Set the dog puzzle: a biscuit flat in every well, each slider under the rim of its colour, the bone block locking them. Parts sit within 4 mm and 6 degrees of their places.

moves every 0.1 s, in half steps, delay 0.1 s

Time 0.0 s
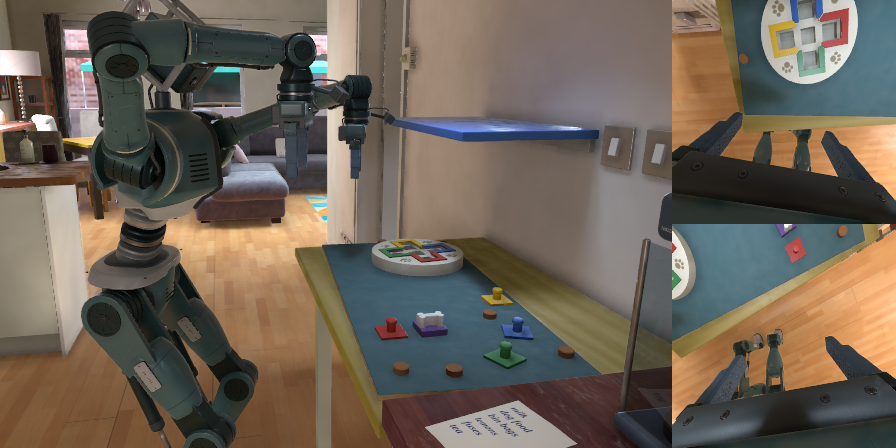C514 R483544508499600501492501400110e415489474 L513559600500600500491500400110e476516665

hold
L495504505
L486510512500502500460
L472522527500506500460
L456534542500508500460
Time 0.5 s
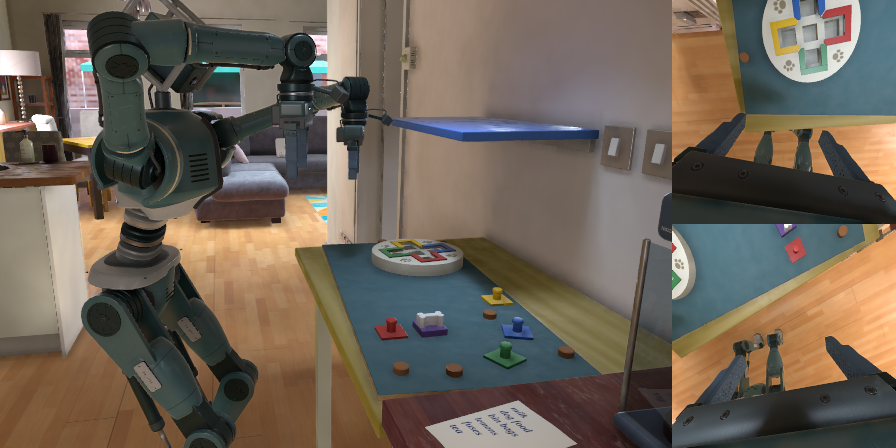C514 R483544508499600501492501400110e415489474 L512560602500600500490500400097e475516666

L447542549500510500460
L449542549500510500460
L460534539500508500464
L472524525
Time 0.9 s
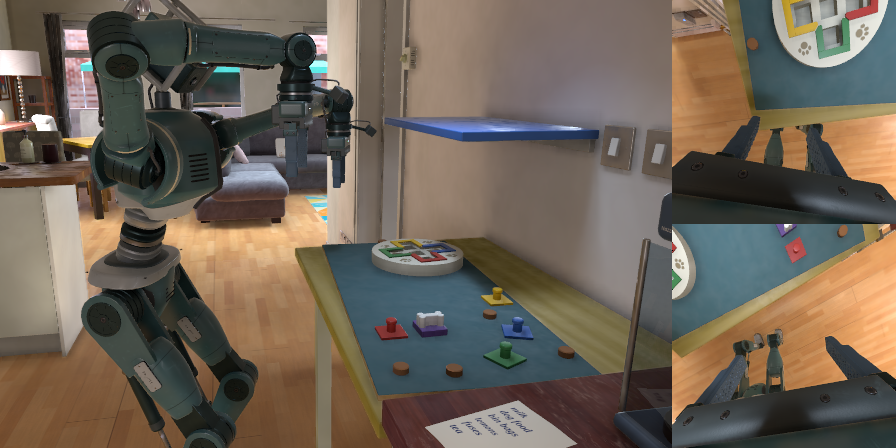C514 R482544508499600501492501400110e415489474 L502568612501600500484500401061e471520679

L484516513500502502500
L491510508502502502500
L497504505
hold
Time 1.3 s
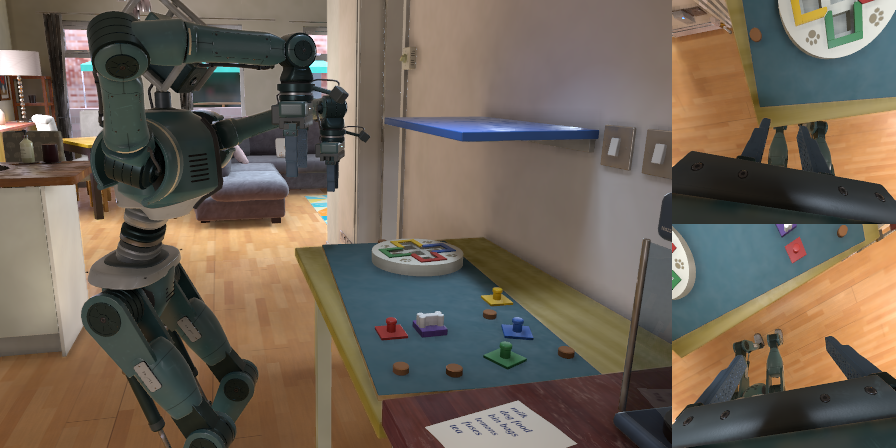C514 R483544508499600501492501400110e415489474 L498572614500600500482500402038e469523683

hold
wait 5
R499500496
R498498490500504498500
R497494480501508496500
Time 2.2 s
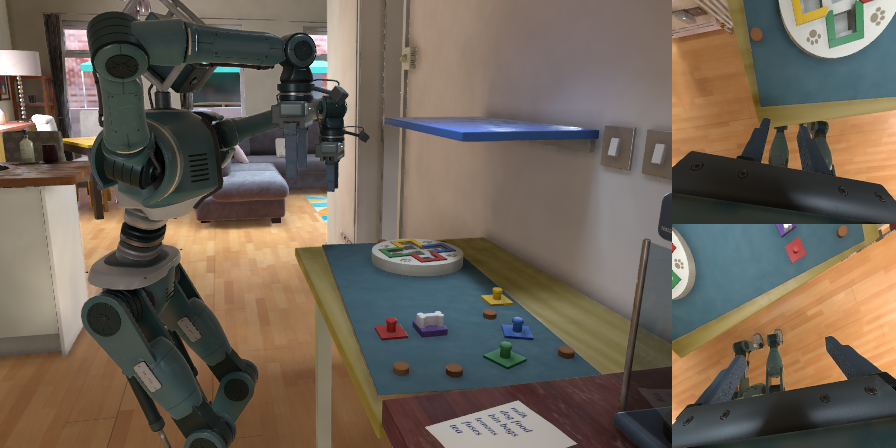C514 R482544507499600501491501400110e415489474 L498571614500600501482501402038e469523684

R495492470503512495500
R494492461503514495500e469508485
R492492453505518493500e463508484
R487490447507520491500e456514479
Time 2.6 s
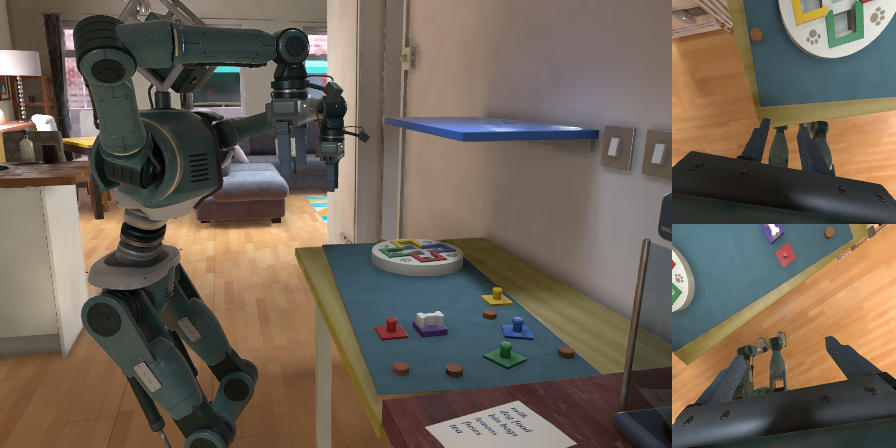C514 R481542501503600502483503402110e411490472 L498572614500600501482501402038e469523683

R484492440507522491500e451522473 L500500500
R482496436509524491500e449530472
R482502436511526490500e449536470
R480508436513526490500e448544468
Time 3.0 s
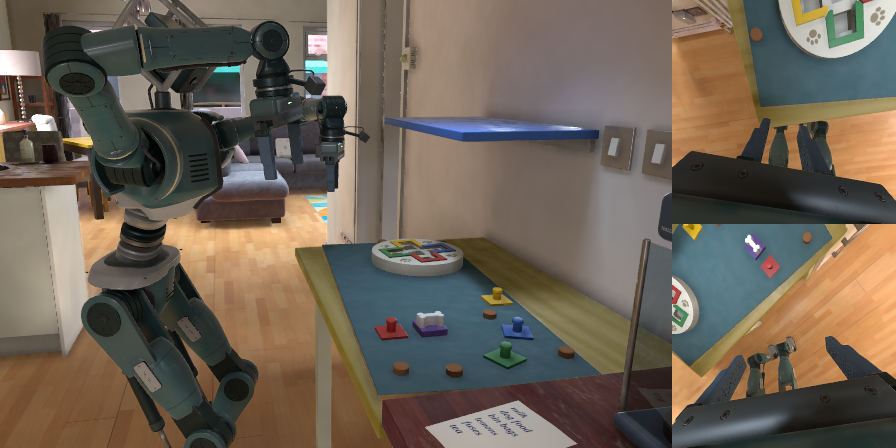C514 R478541488511599508467511406110e401495466 L498572614500600500482501402038e469523684

R478514439516526489500e450552468
R479522445519524491500e454560469
R484530454519522493500e463566470
R490538463521520494500e473570470
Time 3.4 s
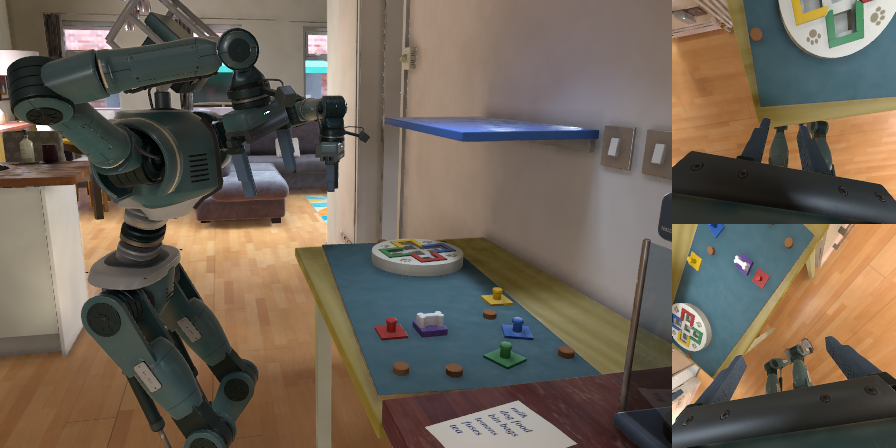C514 R474544476520596517452525416110e391506459 L498572614500600500482501402038e469523684

R496544474523518494500e481576473
R502548486521514494500e490580475
R508550499520510497500e503578479
R514550510518504501500e519572483
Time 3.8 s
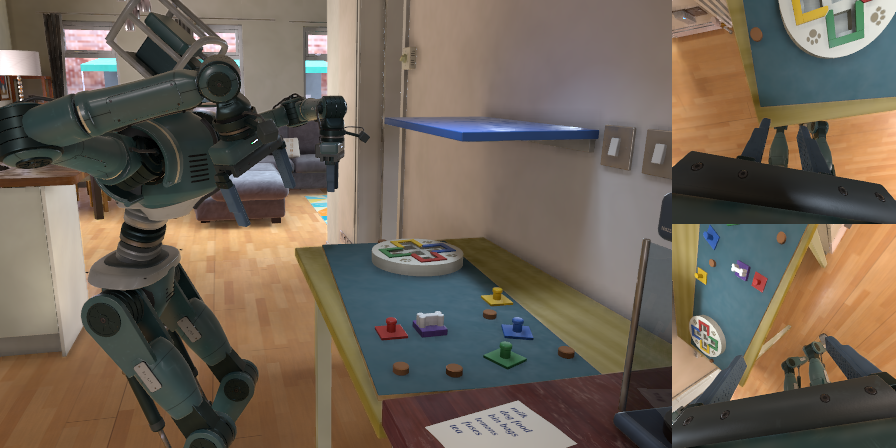C514 R474554472527592529444540427110e386522454 L498571614500600501482501402038e469523684

R517552519515500504500e528570485
R518550525509496507500e535562488
R519546529503494508500
R517544530500492510500e548546496
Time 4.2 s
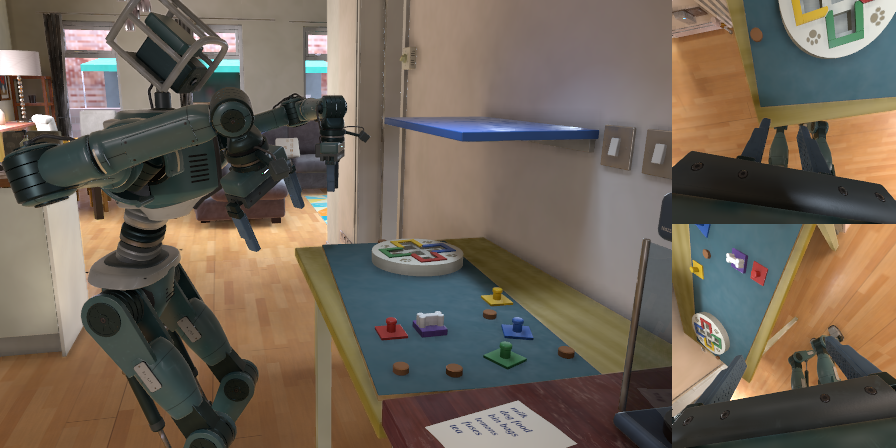C514 R477564476524589538444545431110e391536451 L498571614500600501482501402038e469523684

R517538530494490511500e553538500 Le498498500
R517532530490488512500e555528499
R519526531486486512500e559516503
R519520529484486511500e559508505
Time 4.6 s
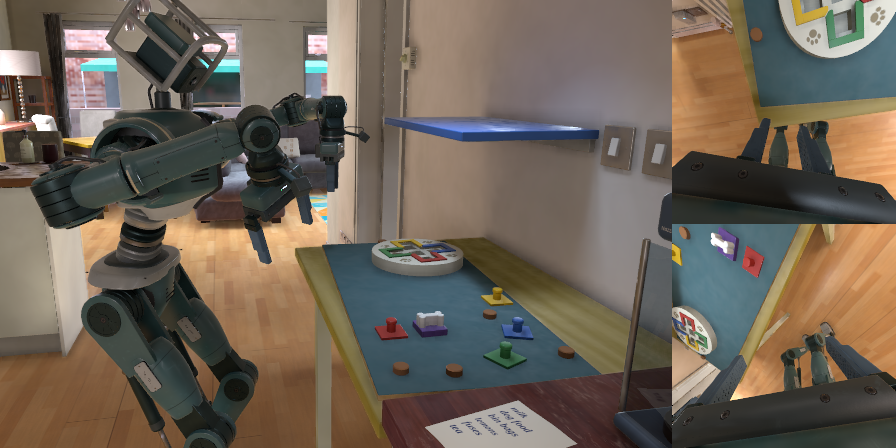C514 R481571483513593535446537424110e401544450 L498571614500600501482501402038e469522683

R516514524481488509500e552500506
R514508522479490507500e548494506
R515502518479490507500e548488508
R514500514481490505500e542488509
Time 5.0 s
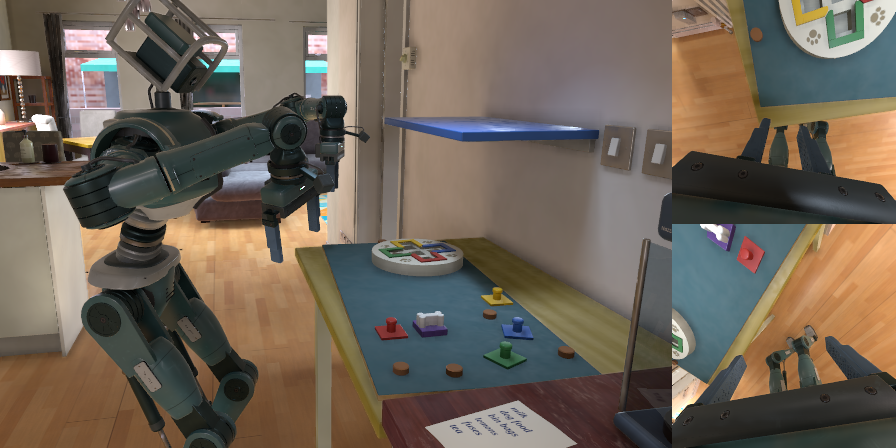C514 R484574488505597523451522416110e412544452 L498571614500600501482501402038e469522683

R514498510480492503500e536484508 Le500500500
R511496508482494503500e530484511
R509492505482496503500e528484510
R509492505486496502500e519484507
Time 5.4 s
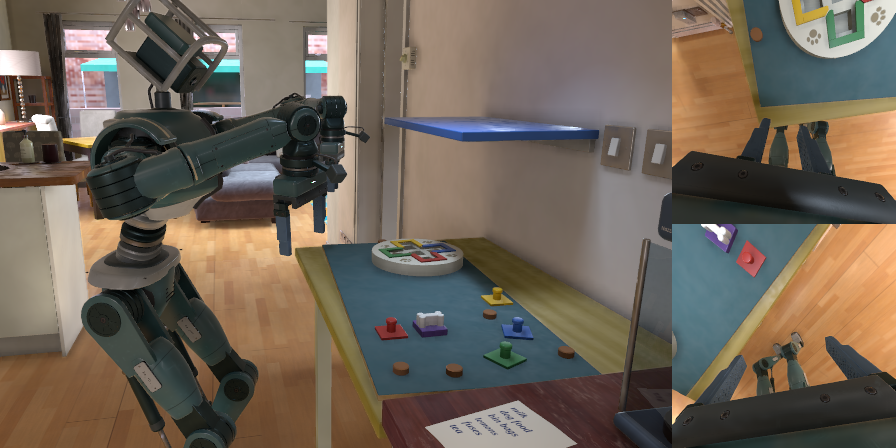C514 R487573490501600509455509411110e420541454 L498572614500600501482501402038e469522683

R506492501488496500500e515488506
R504494501490498500500e511492504
hold
R502498500498500500500
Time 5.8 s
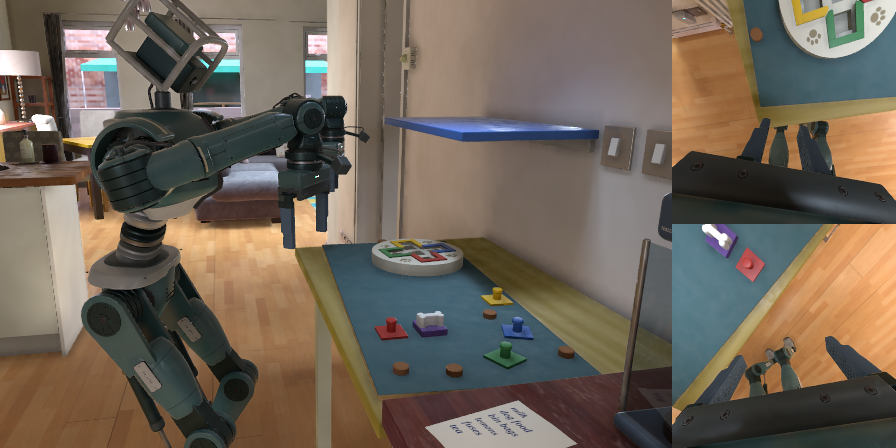C514 R488572490500600500457501410110e424539455 L498572614500600501482501402038e469522683

hold
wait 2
B501499502
B503495507
B507489514
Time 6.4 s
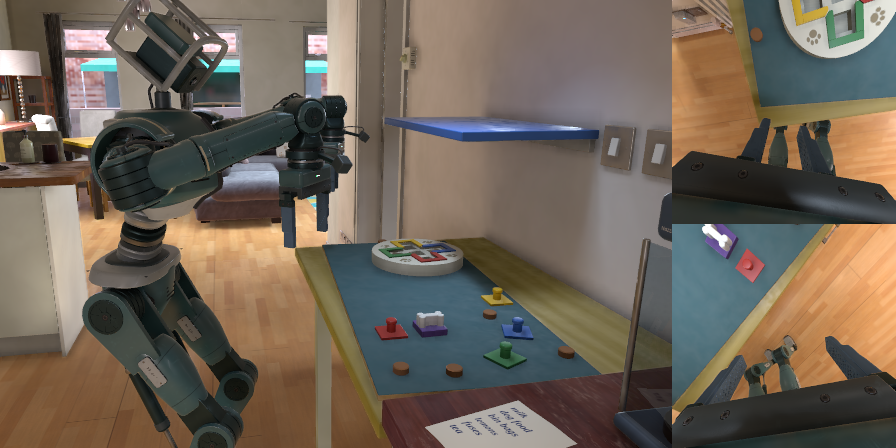C514 R488572490500600500457500410110e425538455 L498571615500600501482501402038e469522683

B511484522
B514479530
B517474537
B520470542
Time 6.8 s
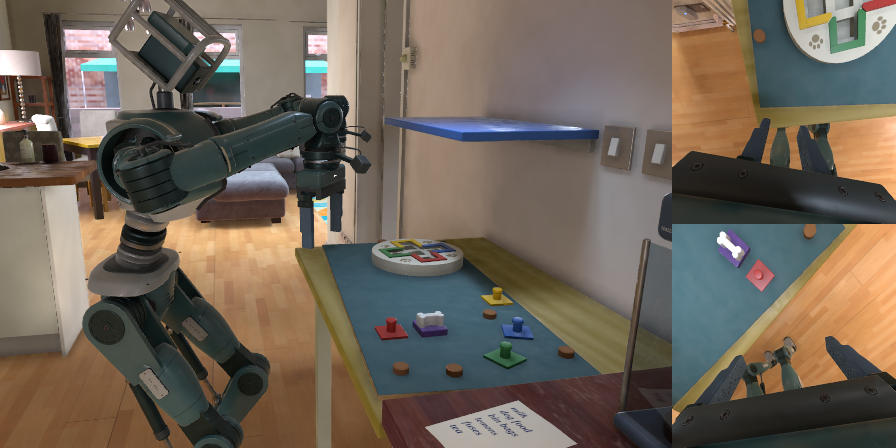C514 R497572490500600500462500407110e436538451 L500571615500600501488501401038e467522682

B523467546
B524465549
B525464552
B526464553
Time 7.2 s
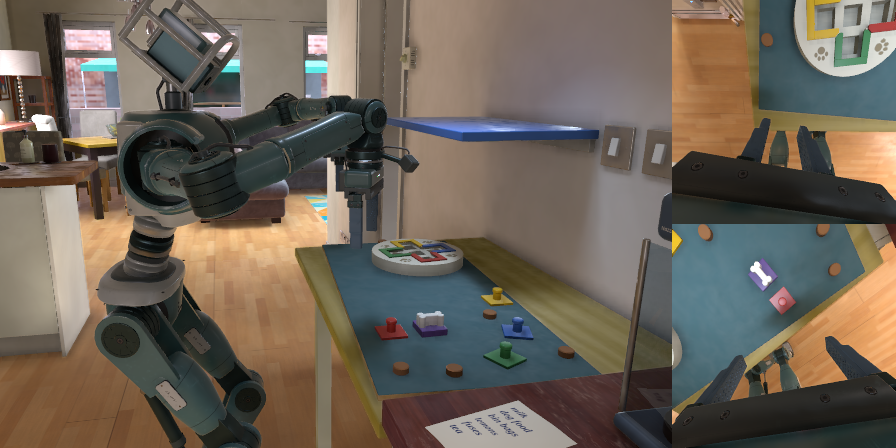C514 R517572491500600500475500403110e461538444 L504572615500600501501501400038e462522677

B526464552
B525465550
B523466547
B520469543
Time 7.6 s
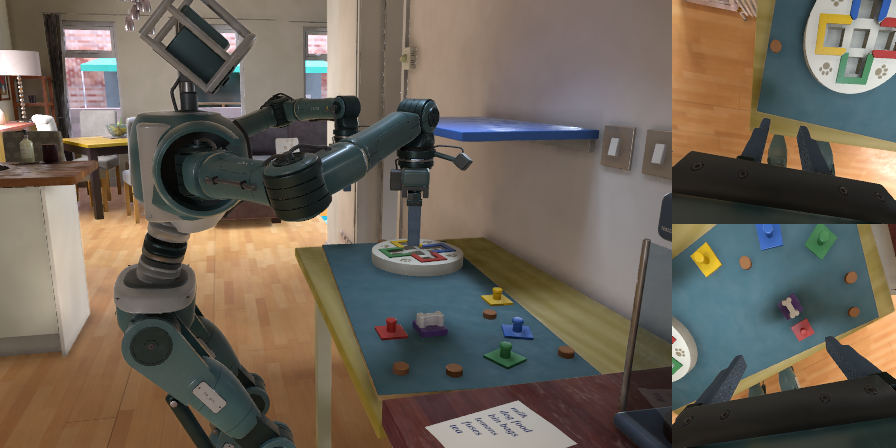C514 R540572495500600500490500401110e491538441 L508572616500600501516501401038e457522672

R500500502 B518473538
B515478532
B512483525
B508488517
